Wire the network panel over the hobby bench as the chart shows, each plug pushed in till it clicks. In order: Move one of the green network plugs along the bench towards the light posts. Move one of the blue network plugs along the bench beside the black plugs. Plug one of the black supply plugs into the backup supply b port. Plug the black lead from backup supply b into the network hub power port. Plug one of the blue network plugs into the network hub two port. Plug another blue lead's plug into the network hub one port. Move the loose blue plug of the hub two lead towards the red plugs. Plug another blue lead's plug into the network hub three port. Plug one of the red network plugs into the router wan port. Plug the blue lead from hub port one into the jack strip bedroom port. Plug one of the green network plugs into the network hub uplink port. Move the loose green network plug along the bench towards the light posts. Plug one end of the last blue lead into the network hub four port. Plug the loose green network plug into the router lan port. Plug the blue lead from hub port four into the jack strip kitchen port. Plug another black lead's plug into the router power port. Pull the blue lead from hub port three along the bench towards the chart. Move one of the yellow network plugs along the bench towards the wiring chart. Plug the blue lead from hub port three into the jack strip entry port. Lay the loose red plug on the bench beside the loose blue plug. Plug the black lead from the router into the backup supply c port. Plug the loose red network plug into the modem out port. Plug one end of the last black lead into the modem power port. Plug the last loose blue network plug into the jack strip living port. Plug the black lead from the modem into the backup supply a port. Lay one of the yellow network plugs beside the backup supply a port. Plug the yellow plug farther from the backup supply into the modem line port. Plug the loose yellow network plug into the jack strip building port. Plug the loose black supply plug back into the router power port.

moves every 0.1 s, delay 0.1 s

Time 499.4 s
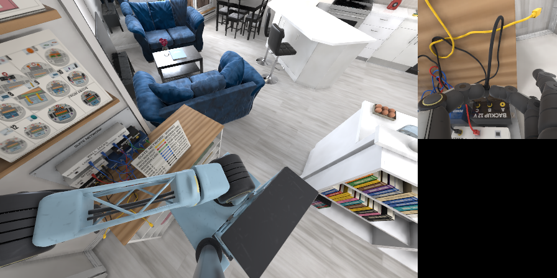C557 R328739283478591535424507435007t500483658i530594677m500513660r470596676e407579259

R453518525503482497500
R456519528503485497500
R461519530503488497500
R466518530502490498500
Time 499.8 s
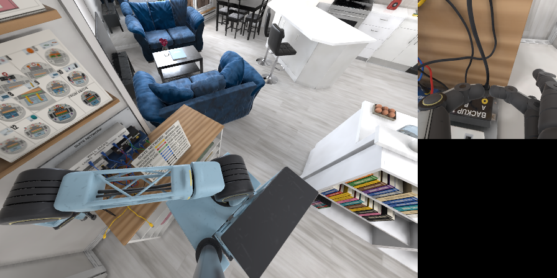C557 R309746294476591534442515420007t500483658i530594677m500513660r470595677e399594275

R474516526501493498500
R482513521501495499500
R489509515501497500500
R493505508
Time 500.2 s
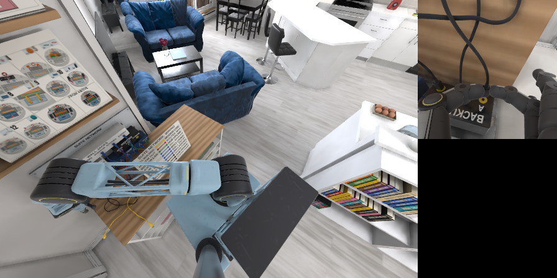C557 R300752303476591534450519415007t500483658i530594677m500513660r470595677e396604285

R497502504500499500500
hold
hold
hold
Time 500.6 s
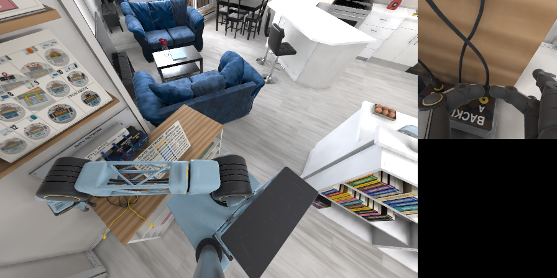C557 R299753305476591534451519415007t500483658i530594677m500513660r470595677e395605286

hold
hold
Ri500515492m500475484r500515491
Ri500516491r500516491
Ri500516491r500516491
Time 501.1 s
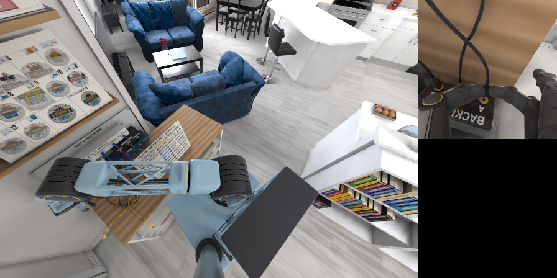C557 R299753305476591534451519415007t500483658i530601673m500513660r470601673e395605286

Ri500515490r500515490
Ri500514489r500514489
Ri500513489r500513489
hold
